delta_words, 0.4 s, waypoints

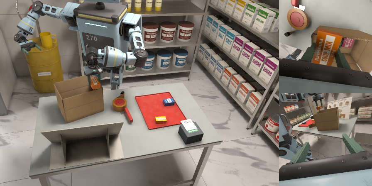R -800 892 1625, 75 17 -64, -65 -1 -76, 96. L -245 867 1206, 1 100 1, -90 1 -43, 54. Base. Camera 1124, 4 61 79, 100 -6 0

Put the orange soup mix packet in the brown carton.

R right 0 L left 138 down 8 near 36 tipnear 1 ccw 5 close 12 B500500500
